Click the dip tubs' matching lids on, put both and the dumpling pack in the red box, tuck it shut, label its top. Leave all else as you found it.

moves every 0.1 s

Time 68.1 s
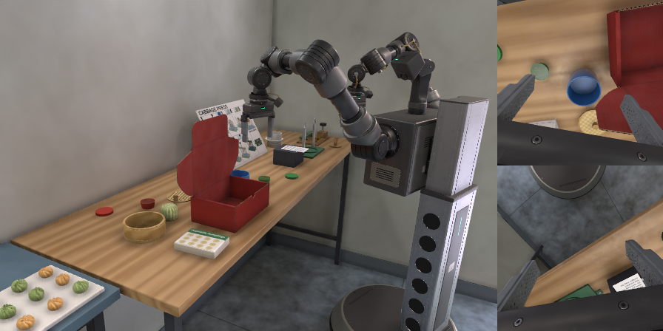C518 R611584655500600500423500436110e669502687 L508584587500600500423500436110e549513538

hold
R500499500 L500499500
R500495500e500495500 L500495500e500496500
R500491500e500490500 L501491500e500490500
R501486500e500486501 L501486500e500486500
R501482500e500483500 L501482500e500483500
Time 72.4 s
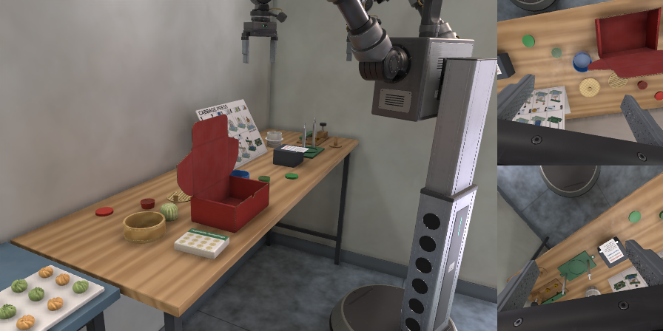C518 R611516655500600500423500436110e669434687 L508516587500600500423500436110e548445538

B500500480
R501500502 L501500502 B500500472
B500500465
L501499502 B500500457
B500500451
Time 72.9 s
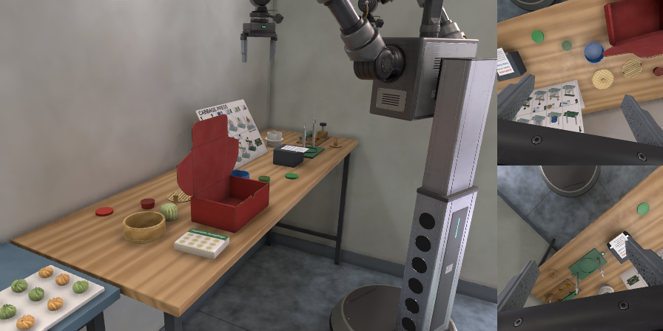C518 R617516660500600500417500444110e679434686 L507516602500600500417500444110e542445552

R501500500 L500499501 B500500445
B500500439
L501500501 B500500433
B500500429
B500500425
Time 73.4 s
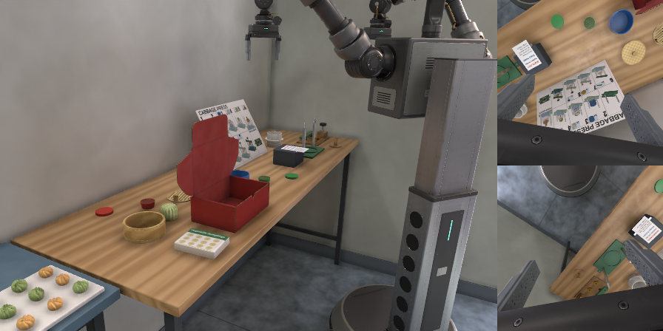C518 R634516670500600500405500467110e700435681 L514516643500600500406500467110e535445583

R502499500 B500500422
L501499500 B500500421
B500500420
L501499500 B500500418
B500500419
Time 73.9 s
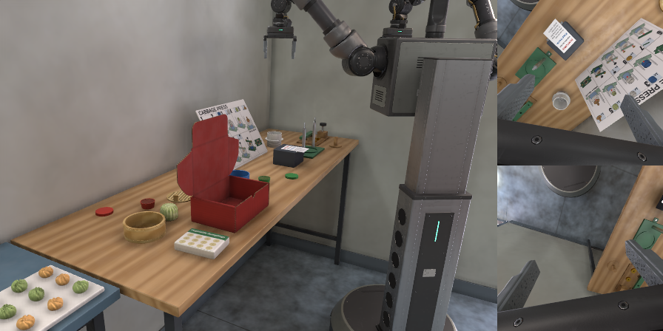C518 R658516676500600500400500497110e724434666 L535516687500600500400500497110e537445623

B500500418
B500500420
B500500423
B500500427
B500500431
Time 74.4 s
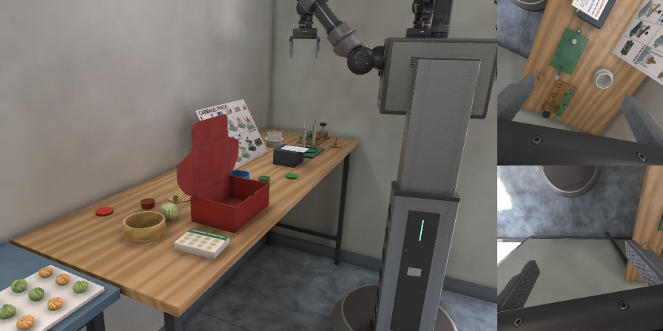C518 R682516675500600500404500527110e742434646 L568516722500600500404500527110e551445661

B500500436
L499500499 B500500441
R499500500 L499500499 B500500447
B500500453
B500500461
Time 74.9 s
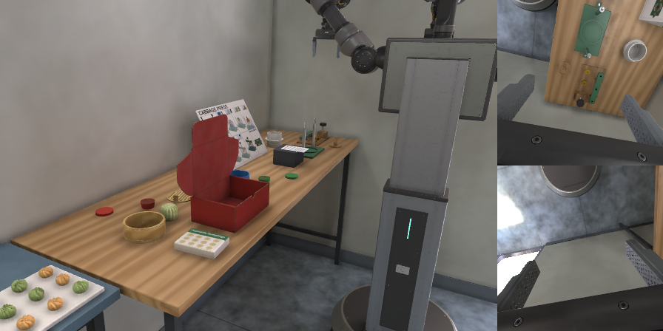C518 R699516670500600500412500548110e750434629 L597516740500600500412500547110e567445684

L499500499 B500500468
B500500475
B500500483
R499500500 L498500499 B500500491
B498500498
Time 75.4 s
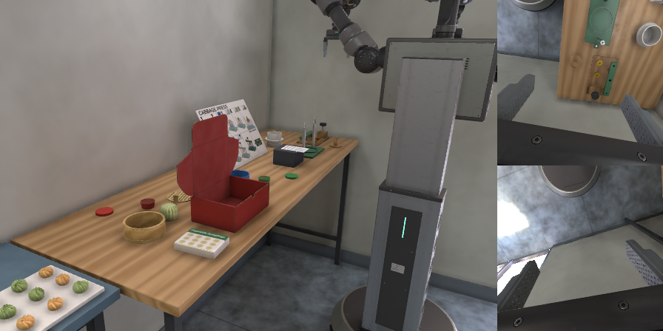C518 R705516667500600500416500555110e753434621 L609516745500600500416500555110e574445692

B493500500
B485500501
B477500501
L498498496 B470500501
B463500500
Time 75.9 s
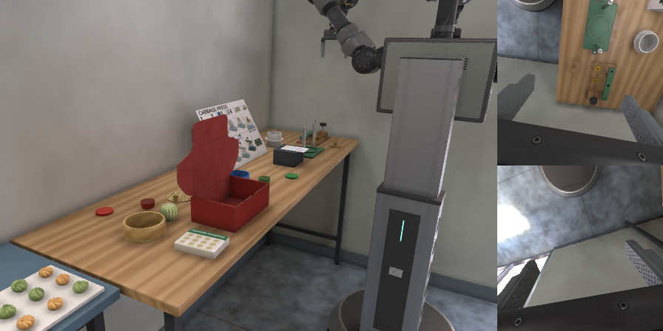C518 R701516661500600499416500555110e747435613 L605516739500600500416500554110e569445684

B456500500
B450500500
B445500501
B441500501
B436500501
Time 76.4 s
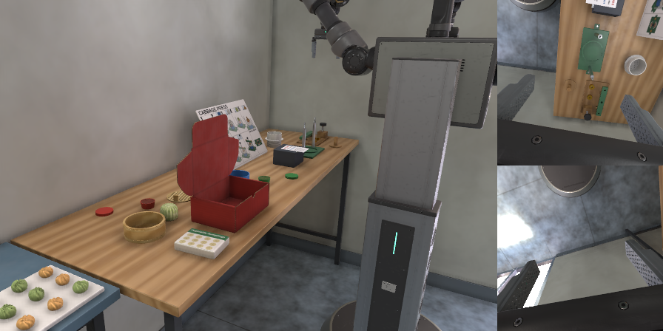C518 R684516636500600500416500555110e732435590 L588516714500600500416500554110e553445660

B433500501
B430500501
B430500500
B430500500
B431500501
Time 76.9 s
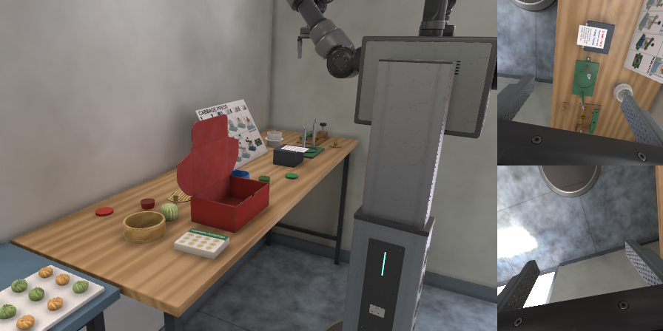C518 R663516603500600500416500555110e711434558 L567516681500600500416500554110e532445628

B431500501
B433500501
B437500501
B441500501
B446500500
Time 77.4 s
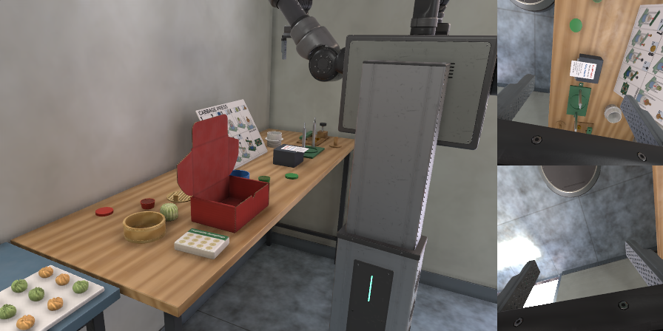C518 R645516575500600500416500554110e692434528 L548516653500600500416500554110e513445597

B451500500
B457500500
B465500500
B472500500
B478500501
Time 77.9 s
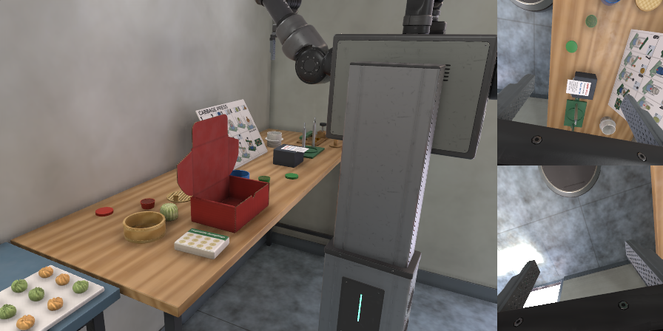C518 R631516554500600500416500554110e680434510 L535516632500600500416500554110e501445579

B486500501
hold
B499500503
B500500510
B500500519
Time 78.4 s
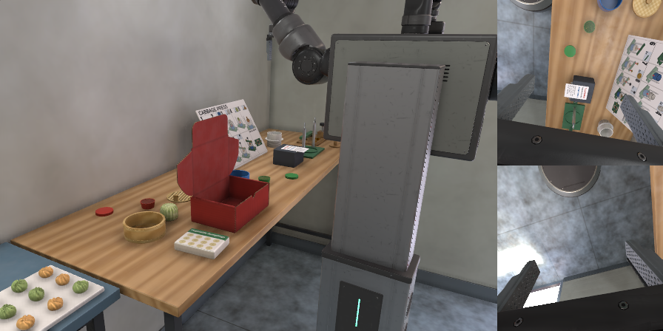C518 R629516552500600500415500553110e677434508 L531516629500600500415500553110e497445574

B501500527
L496499498 B500500535
R497499499 B500500542
L499500499 B500500548
B500500555
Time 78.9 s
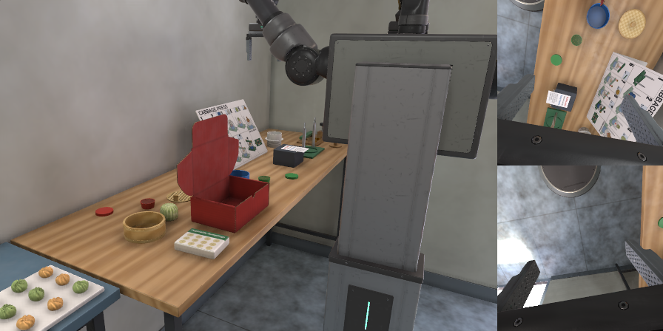C518 R618516557500600500409500540110e673434520 L510516618500600500408500540110e485445560

L500500500 B500500560
B500500567
B500500570
B500500573
B500500577
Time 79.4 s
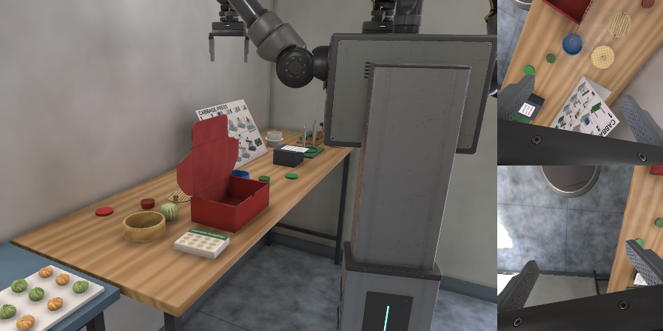C518 R598516561500600500401500516110e660434539 L478516593500600500401500515110e469445530

R500500500 B500500580
L501499499 B500500582
B500500582
B500500581
L500500499 B500500581
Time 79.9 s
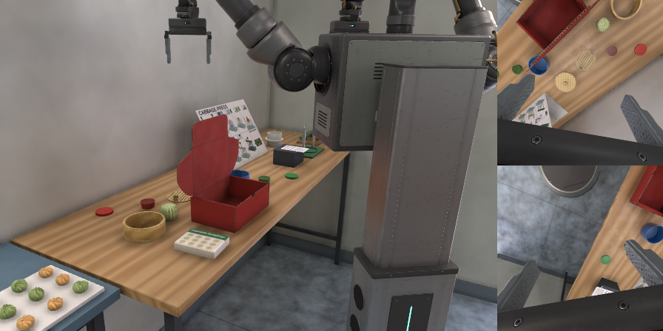C518 R573516559500600500401500485110e639434558 L450516553500600500401500484110e460445490

B500500579
B500500575
B500500573
B500500569
B500500563
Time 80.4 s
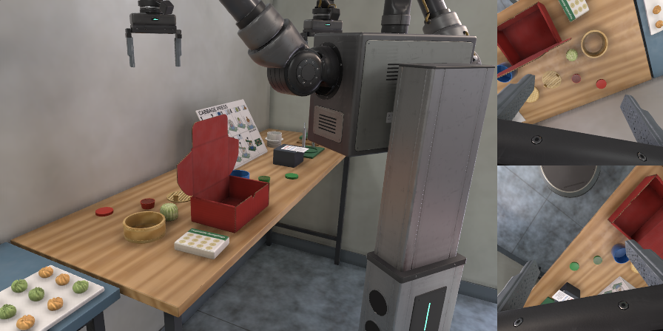C518 R552516551500600500410500457110e616434568 L435516510500600500410500457110e463445453

B500500559
L501499501 B500500553
B500500546
R501500501 B500500538
L501500502 B500500531
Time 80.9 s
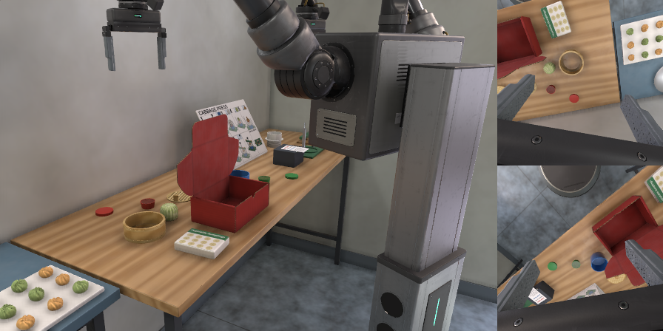C518 R539516542500600500419500441110e599434571 L433516479500600500420500440110e471445429

B500500523
R501500501 B500500515
L500500502 B500500508
R501500501
L501499501
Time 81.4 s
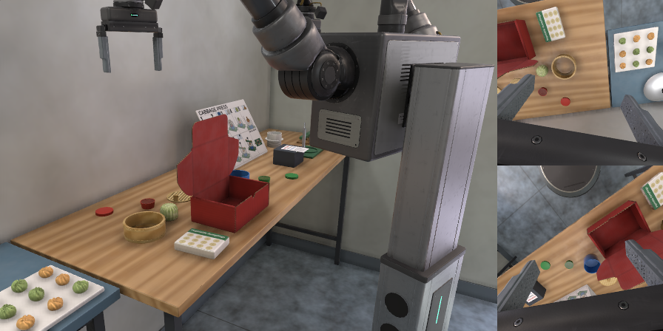C518 R536516539500600500423500437110e594434572 L433516471500600500423500436110e474445423

R501500501
hold
hold
hold
L499500500
L497501498501501500500
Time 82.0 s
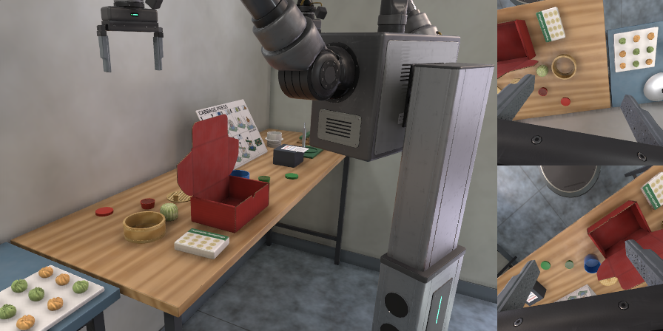C518 R537516540500600500423500437110e594434572 L433516472500600500423500436110e474445423

L494503495503503500500
L489505491505505501500
L484507486506506502500
L481510483507508502500
L478515481509510502500
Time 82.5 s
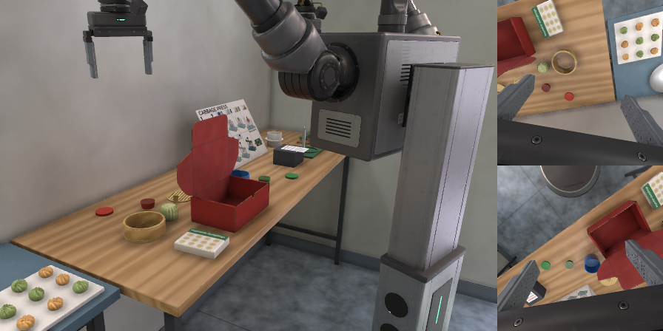C518 R537516540500600500423500437110e594435572 L427519466498600509417504444110e472451415

L475520480510512503500
L472525479510514505500
L471531479510516506500
L471538481510517507500
L471546484509519508500
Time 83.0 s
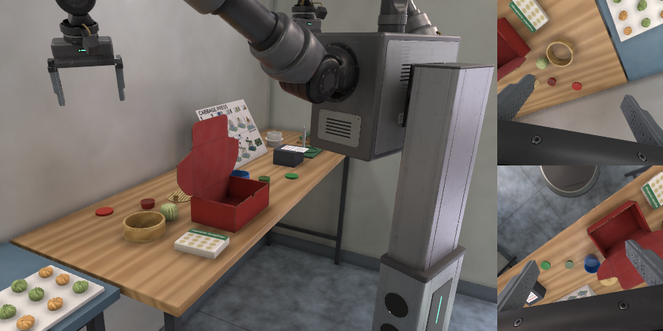C518 R537516540500600500423500437110e594435572 L412534455495596528405505469110e467469400

L472552489508520510500e485553480
L474559495508522511500e483558485
L476565503507524512500e482561492
L479570512505526513500e481561500
L483570522503528514500e480558509
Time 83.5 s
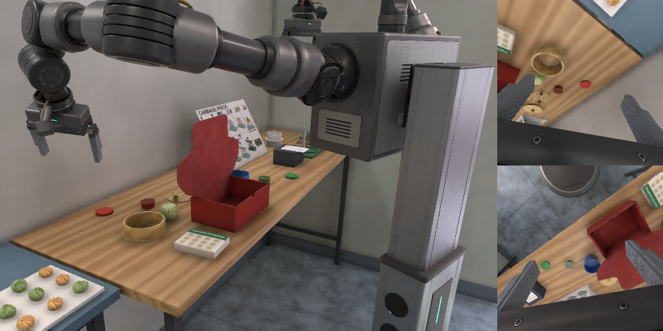C518 R537516540500600500423500437110e594435572 L400562453493590542401490505110e459498394

L487571531501530515500e478556518
L491570539499531516500e479554525
L494565546498533517500e479549532
L497560551496534517500e479541540
L497551556495535519500e480532545
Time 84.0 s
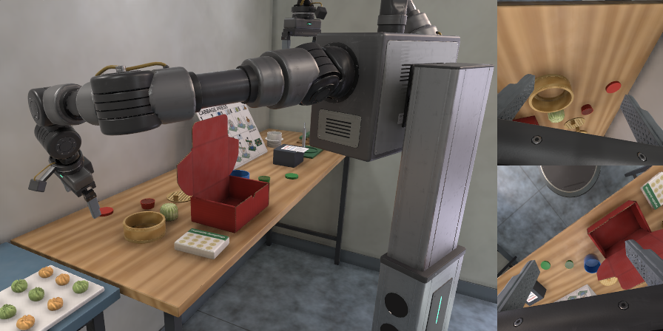C518 R537516540500600500423500437110e594435572 L394600474495589546430464562110e448525408

L498544558494537520500e483527548
L499536557493537520500e485521550
L498527556492536521500e487514550
L497519555492535521500e489507550
L495511551491533521500e491502548
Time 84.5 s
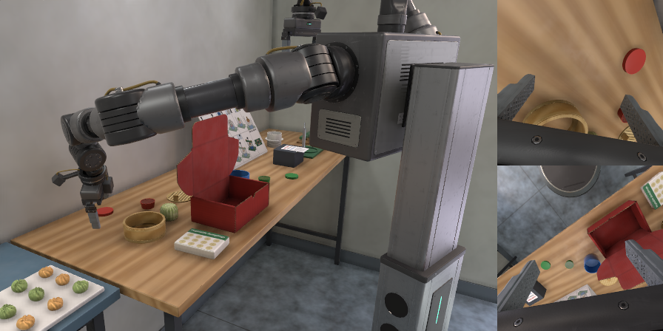C518 R537516540500600500423500437110e594434572 L393618504491592538498461592110e439535435

L493504548491531521500e493499546
L492499543491528520500e495495542
L492495538492525518500
L492493533492522516500
L492491528493518514500
